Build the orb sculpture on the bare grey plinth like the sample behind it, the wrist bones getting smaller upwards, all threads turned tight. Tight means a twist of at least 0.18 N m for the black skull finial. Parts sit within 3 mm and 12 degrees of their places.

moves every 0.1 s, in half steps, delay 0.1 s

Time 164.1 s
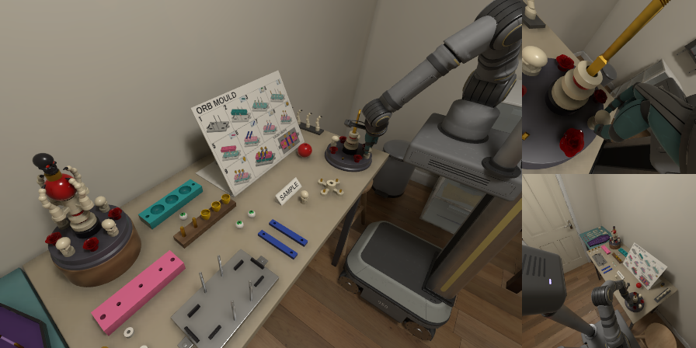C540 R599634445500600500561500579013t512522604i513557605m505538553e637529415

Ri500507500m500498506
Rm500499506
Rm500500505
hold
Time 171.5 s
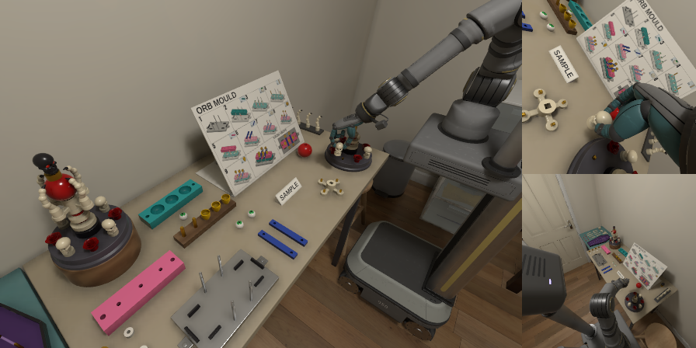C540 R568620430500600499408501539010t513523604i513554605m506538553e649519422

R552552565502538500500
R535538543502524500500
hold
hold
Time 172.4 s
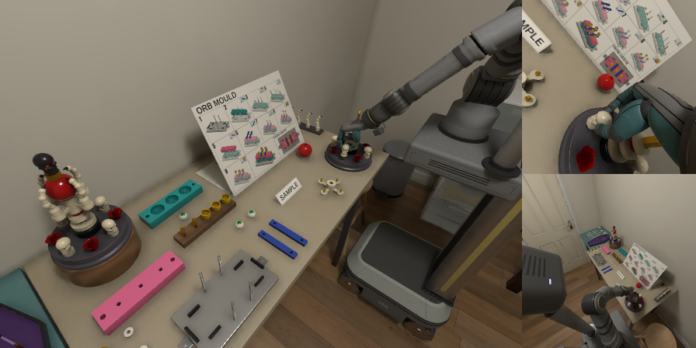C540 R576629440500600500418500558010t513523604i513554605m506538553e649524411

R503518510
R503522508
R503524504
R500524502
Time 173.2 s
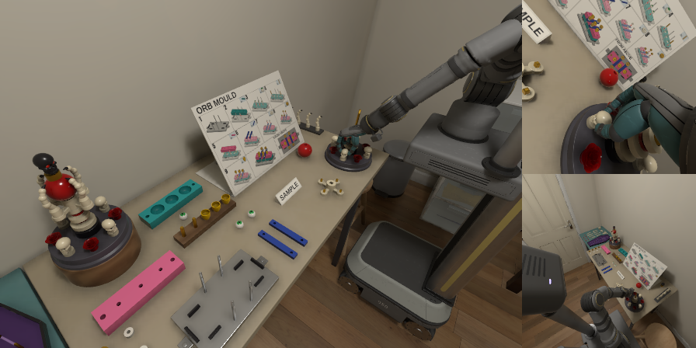C540 R577635441500600501419500559010t513523604i513554605m506538553e646528407

hold
Rt501505499i500495499
Rt500499500i500499500
Ri500501500
Rt500498500i501501500
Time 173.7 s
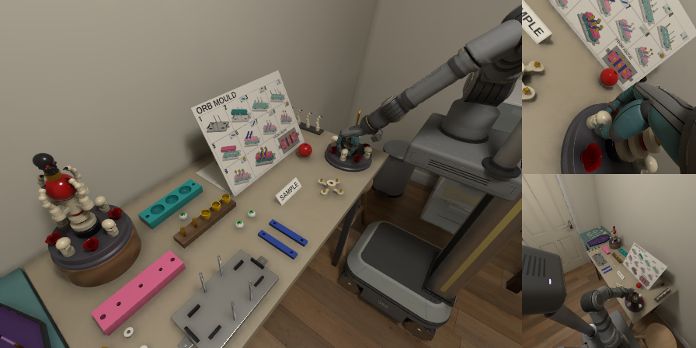C540 R577635441500600501419500559011t513522604i513555605m506538553e646528407

Rt500498500i500502500
Rt500497500i500503500
Rt500493500i500509500m500499503
Rt500493500i500508500m500499506
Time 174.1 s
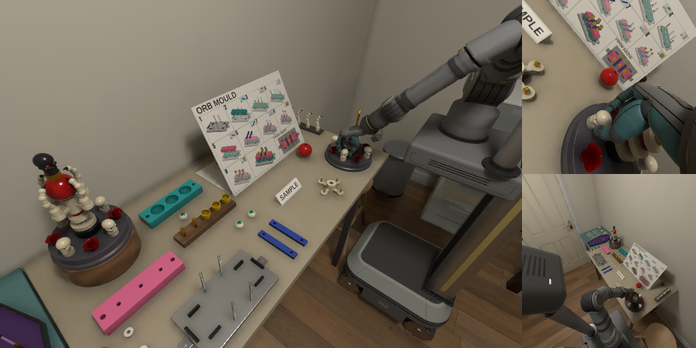C540 R577635441500600501419500559015t513520604i513558605m506538553e646529407

Rm500499506
Rm500500505
Rm500500504
hold
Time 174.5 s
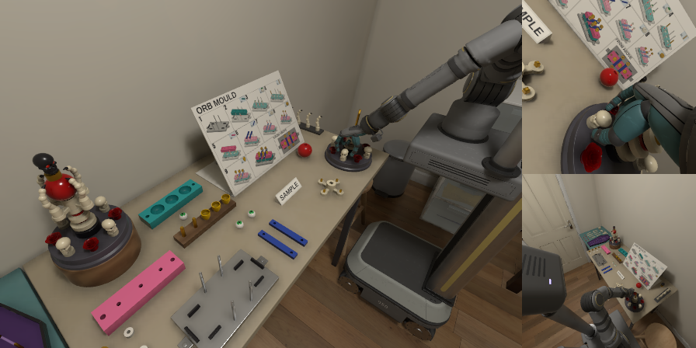C540 R577635441500600501419500559024t512514604i513565605m506536560e646529407

R500486502
R498462502498498498500
R495448497493496491500
R488444488483488480500
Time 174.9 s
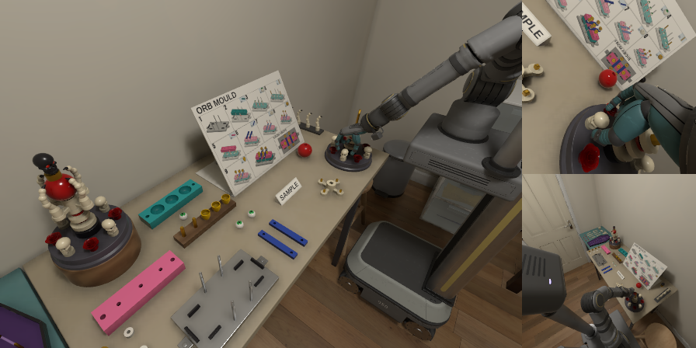C540 R577632441501600500419500558024t512514604i513565605m506536562e647527408

R479448479475482469500
R467450467469468466500e478464645
R456452452464456465500
R450464437462440474500
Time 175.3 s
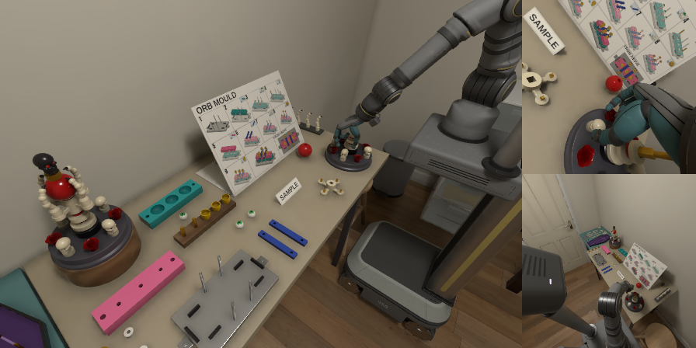C540 R574625437517598489415520548025t512514604i513565605m506536562e646518429

R448478427463430485500
R448498423466424501500
R450516423470424517500
R454540426472430531500
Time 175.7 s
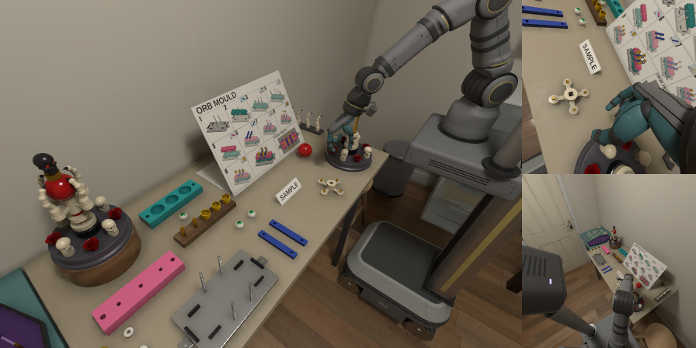C540 R567621426531593481406533510025t512514604i513565605m506536562e639519441

R461558433472440543500
R470562448475456546500
R478554463478470544500
R486536478485484533500
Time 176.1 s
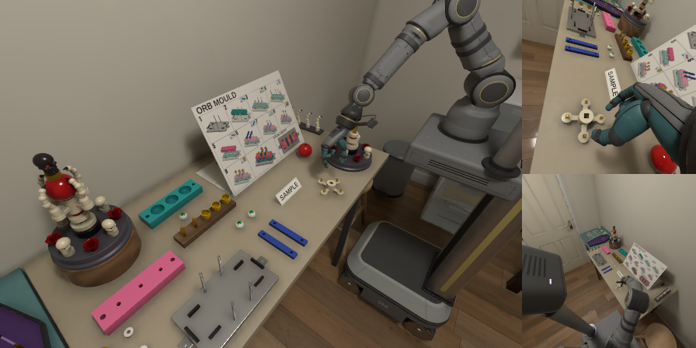C540 R560629415518596476404512476025t512514604i513565605m506536562e630527454

hold
hold
hold
hold
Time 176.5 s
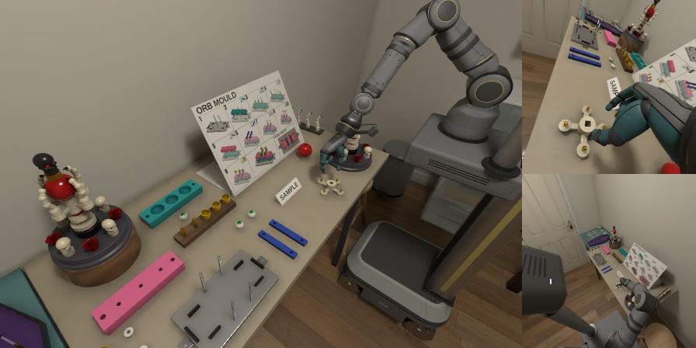C540 R558633413509596472404500471025t512514604i513565605m506536562e627534465

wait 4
R502500500
hold
hold
hold
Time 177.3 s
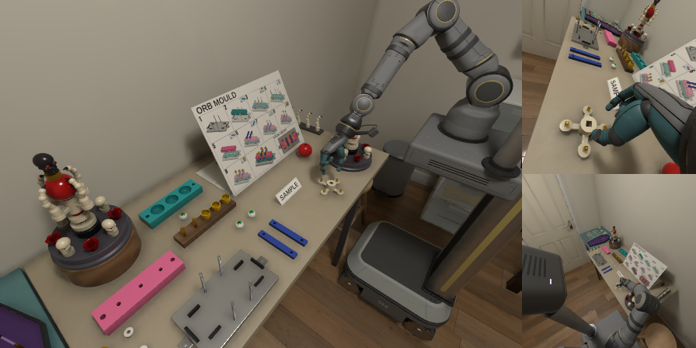C540 R559633413509596472404500471025t512514604i513565605m506536562e627534465

R503512495t500498500i499501500
R506526487t500496500i499503500
R507544483
R507552483
R506550489
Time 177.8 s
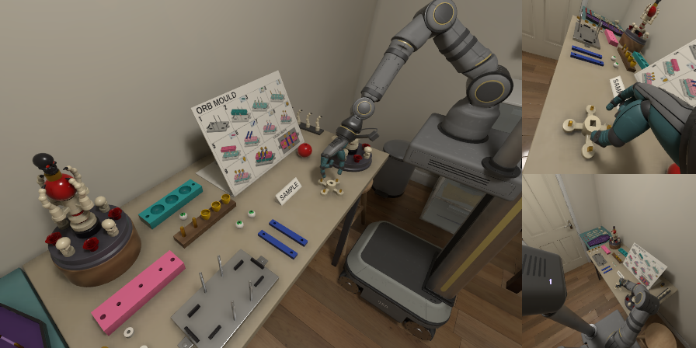C540 R559636411509596472404500471028t512511604i512567605m506536562e625536465

R505544493
hold
R502514500
hold
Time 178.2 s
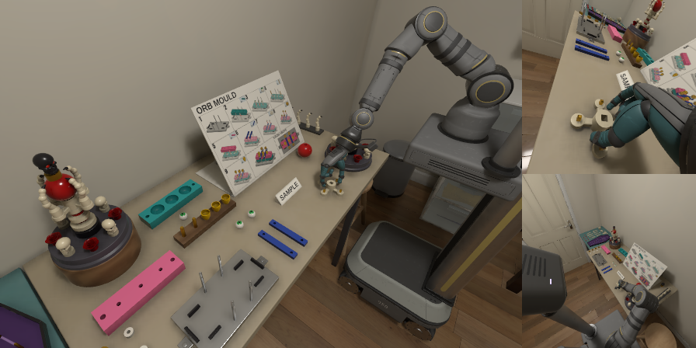C540 R560644410509596472404500471030t512510604i512568605m506536562e622541465

R500500502500498500500
R500500502
hold
hold
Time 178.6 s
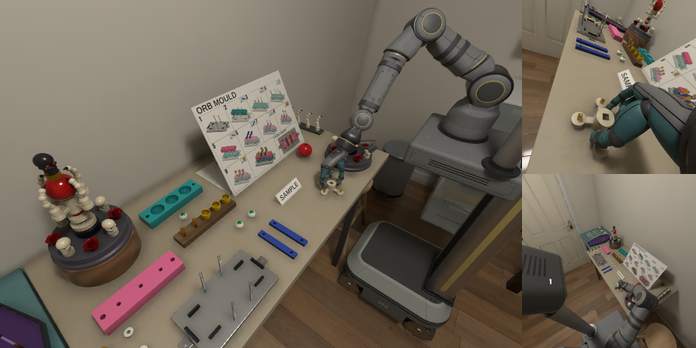C540 R560644409509596472405500470030t512510604i512568605m506536562e621542465

Rt500507500i500494500
Rt500512500i500489500
Rt500512500i500488500
Rt501501500i501499500
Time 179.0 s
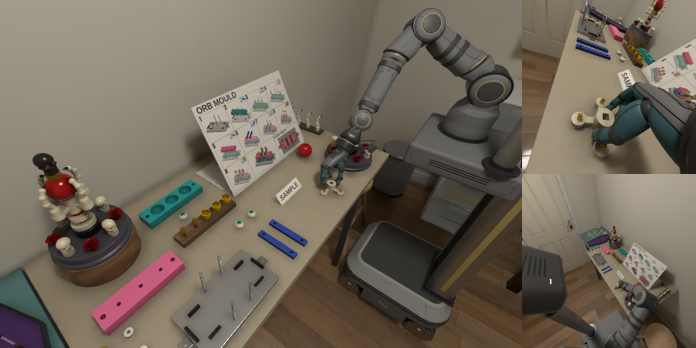C540 R560644410509596472405500470019t512517604i512561605m506536562e621542465

Rt501505499i501495499m500500499
Rt501510498i502489497m500500497
Rt501516497i502484496
Rm500500497
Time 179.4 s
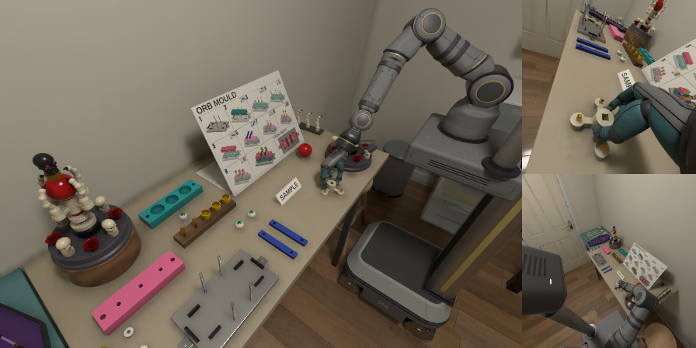C540 R560645410509596472405500470015t513520604i513558605m506536560e621542465

R502486502t501516496i502485496m500500497
R502464502
R505430507m500500497
R508394515
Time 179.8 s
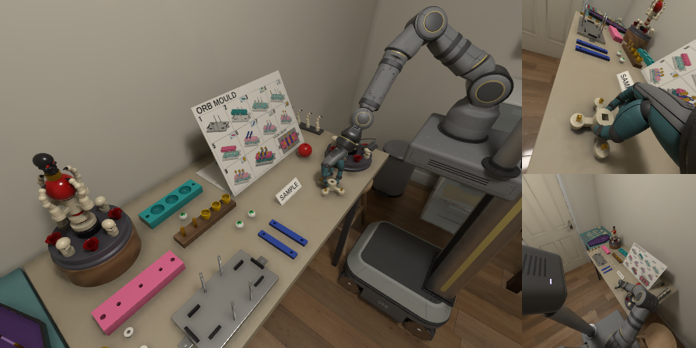C540 R560642410509596472405500470014t513521604i513558605m506536557e622541465

R514362526
R519342533498498500500t502515496m500500498
R525332543500496500500
R531332554500494500500
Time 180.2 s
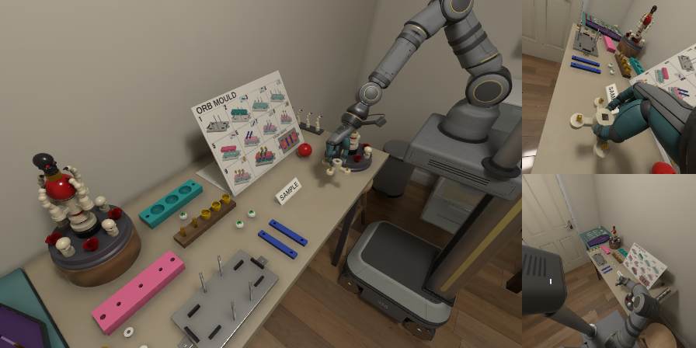C540 R562621413508596472405499470014t513521604i513558605m506537554e633528464

R541340569500492500500m500501499
R552354587500490498500e626444479
R565384609500488498500
R576420628500484498500
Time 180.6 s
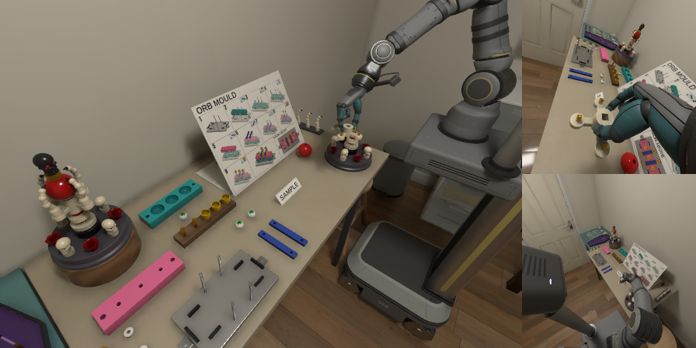C540 R568596424509596473406499466014t513521604i513557605m506537553e653516463

R582458637498482498500
R579488636498484498500
R569504619498486500500
R555510593
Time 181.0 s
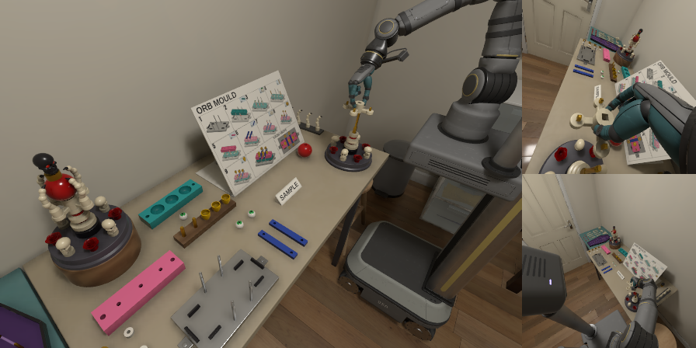C540 R580590444512596473409500459014t513521604i513557605m506537553e666512460

R536508563500494500500
R520504535
hold
hold
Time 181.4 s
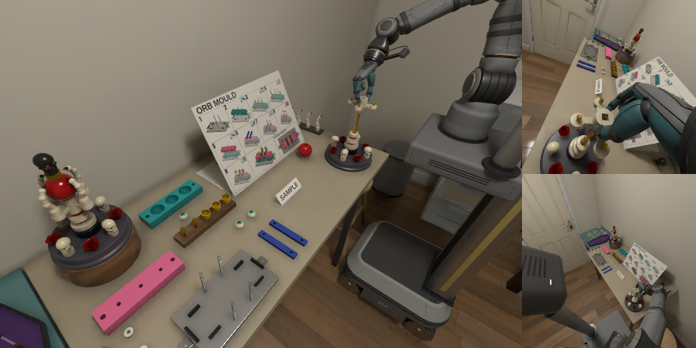C540 R586591454513596474410500456014t513521604i513558605m506537553e670513463

hold
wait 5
R498500502
hold
hold
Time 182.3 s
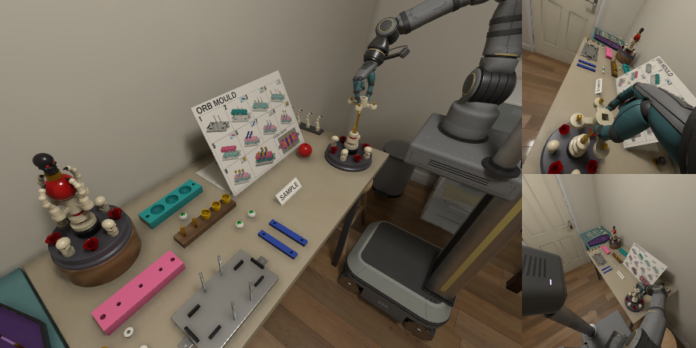C540 R586591454513596474410500456014t513521604i513558605m506537553e670513463

hold
hold
R500514500
R500530500
R500552500
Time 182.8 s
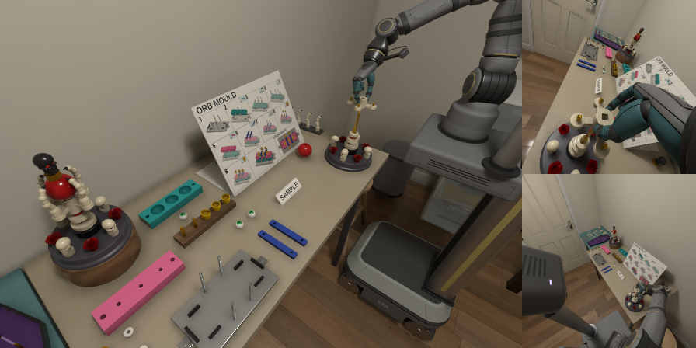C540 R586592454513596474410500456014t513521604i513558605m506537553e670513464

R500566500
R500580502
R500586502
R500580502
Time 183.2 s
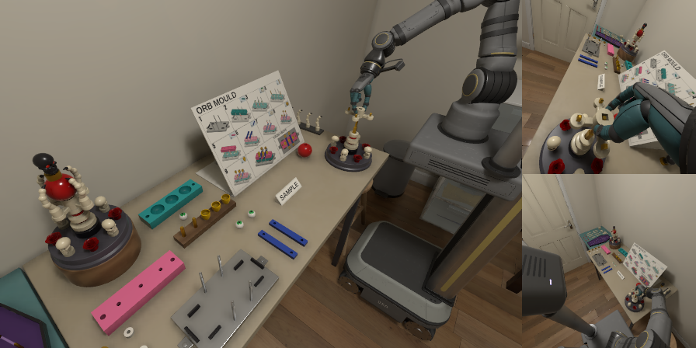C540 R586602454513596474410500456014t513521604i513558605m506537553e668516471

R502568500t503515496
R500556500
R500546500
R500532500
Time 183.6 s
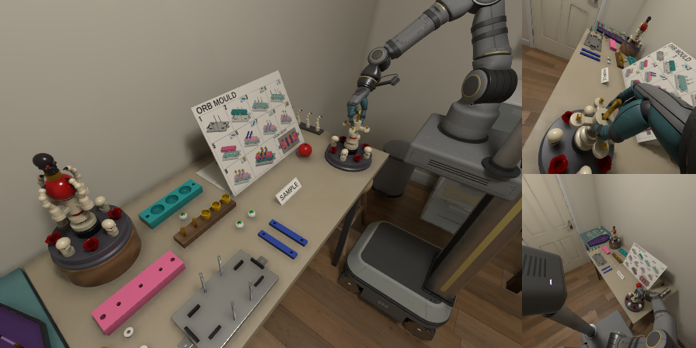C540 R586613454513596473410500456014t514521604i513557605m506537553e664521479

hold
hold
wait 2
Rt501508498i501492498
Rt500499500i500499500
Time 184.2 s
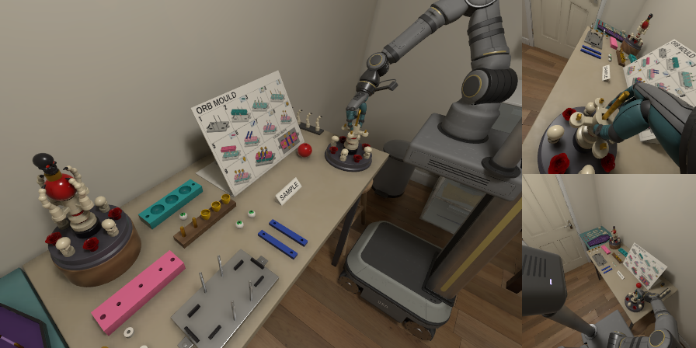C540 R586616454513596474410500456015t514520604i513558605m506537553e663523481

Ri500501500
Rt500499500i500502500
Rt500498500i500502500
Rt500497500i500502500
Rt500491500i500508500m500499503
Rt500487500i500514500m500500505
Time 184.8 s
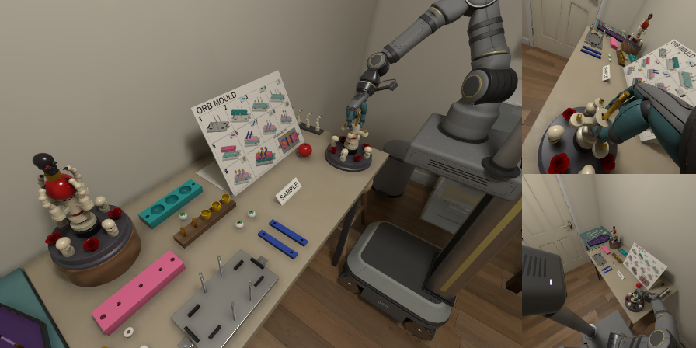C540 R586616454513596474410500456020t514517604i513561605m506537553e663523481

Rt500483500i500518500
Rt499485500i499514500m500500505
Ri500508500m499500505
hold
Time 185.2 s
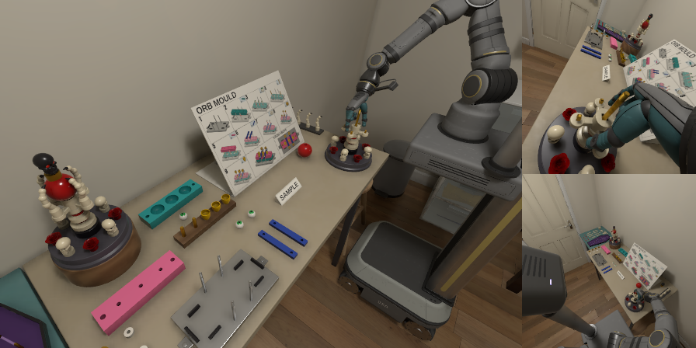C540 R586616454513596474410500456046t513499605i513580606m506537559e663523481

Rt500499500i500501500m500500502
hold
R497490509
R493474519
R472462527502502502500
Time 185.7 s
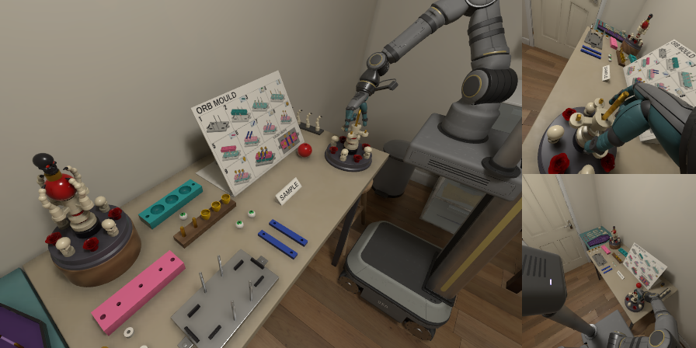C540 R586616455513596474410500456050t513497605i513582605m505537562e663523481

R444456529507504503500
R404464523515506508500
R371476514524510510500
R347502507530512514500
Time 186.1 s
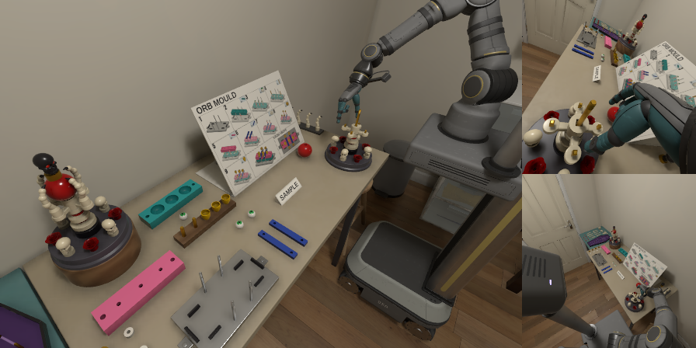C540 R576610459511597478409500458050t513497605i513582605m506537562e660522479

R342534502533514515500
R356566500530512514500
R383590500524510512500
R413594499517506507500
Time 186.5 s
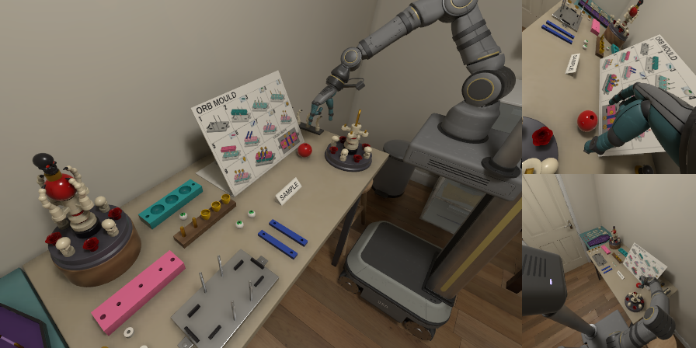C540 R553615460503600493407501464050t513497605i513582605m506537562e644527476

R443582501511504506500
R466560501
R484534502505502503500
hold
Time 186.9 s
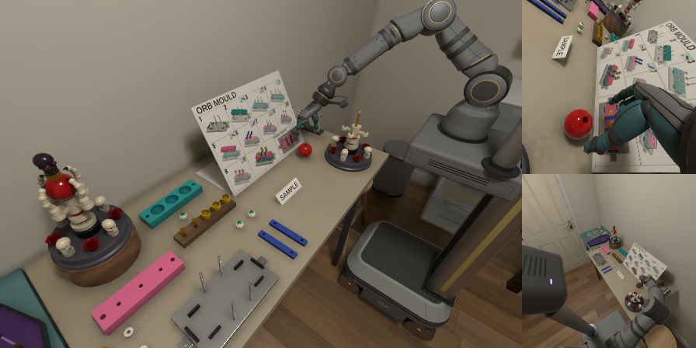C540 R543627460500600499406500466050t513497605i513582605m506537562e631535474

hold
hold
hold
R507516491
R512532484
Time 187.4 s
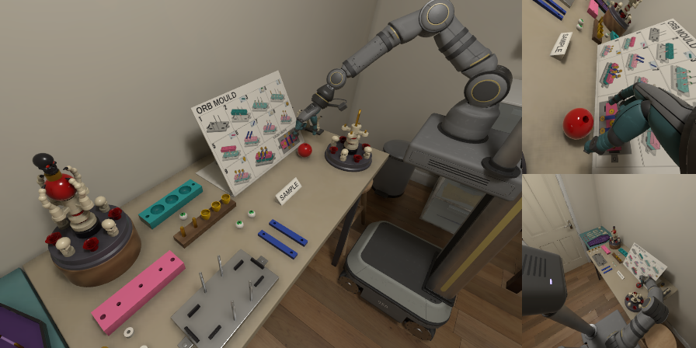C540 R542629460500600500406500466050t513497605i513582605m506537562e630536474

R513552480
R512562484
R507562491
R504554497
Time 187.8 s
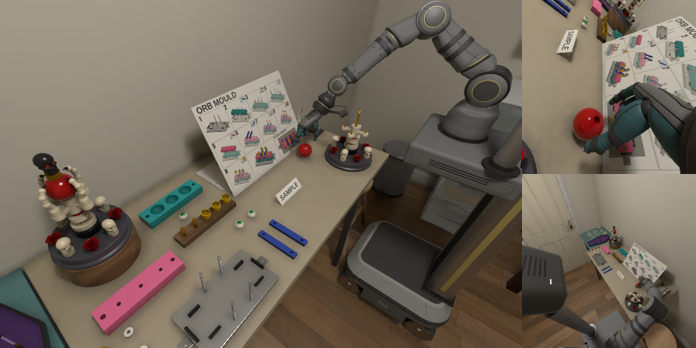C540 R544635457500600500406500466050t513497605i513582605m506537562e628539474

R502536500
hold
hold
hold
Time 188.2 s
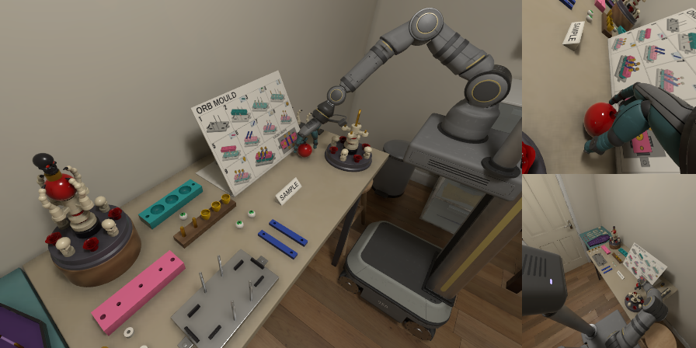C540 R544642457500600500406500466050t513497605i513582605m506537562e626543475

Rt500503500i500498500
Rt500508500i500492500
Rt500512500i500489500
Rt500511500i500489500
Rt499500500i500500499
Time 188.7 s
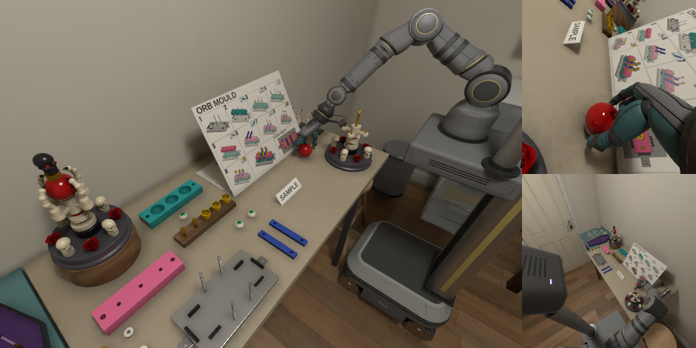C540 R544642457500600500406500466037t513506605i513573606m506537562e626543475

Rt500503500i500496500
R500500502t501509500i501491500m500500497
Rt501514499i501486500
R500496502
